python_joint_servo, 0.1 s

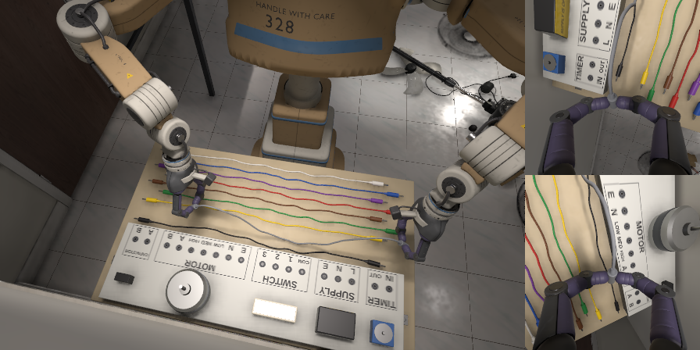R joints 92 32 -103 93 -62 -14 163, 499 -211 129, 35 11 -93, 92 -25 31, 7, tips 0 -13 130, 0 11 130. L joints 88 43 -94 87 -66 -8 145, 500 295 129, 28 -13 -95, -94 -24 -25, 7, tips 0 12 130, 0 -11 130. Torso joints 583. Base. Camera 750 45 890, -44 -12 -89, -19 98 -4
right.servo_j([1.613, 0.552, -1.804, 1.623, -1.079, -0.239, 2.845])
right.gripper.move(0.007)
right.move_thumb(0.000, -0.013, 0.130)
right.move_index(0.000, 0.011, 0.130)
left.servo_j([1.533, 0.750, -1.649, 1.518, -1.155, -0.132, 2.539])
left.gripper.move(0.007)
left.move_thumb(0.000, 0.012, 0.130)
left.move_index(0.000, -0.011, 0.130)
torso.move(0.583)
base.move(0.000, 0.000, 0.000)

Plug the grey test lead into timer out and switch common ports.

right.servo_j([1.552, 0.522, -1.712, 1.648, -0.996, -0.303, 2.982])
right.gripper.move(0.000)
right.move_thumb(0.000, 0.006, 0.116)
right.move_index(0.000, -0.017, 0.109)
left.servo_j([1.476, 0.852, -1.571, 1.549, -1.039, -0.065, 2.558])
left.gripper.move(0.000)
left.move_thumb(0.000, -0.006, 0.116)
left.move_index(0.000, 0.016, 0.109)
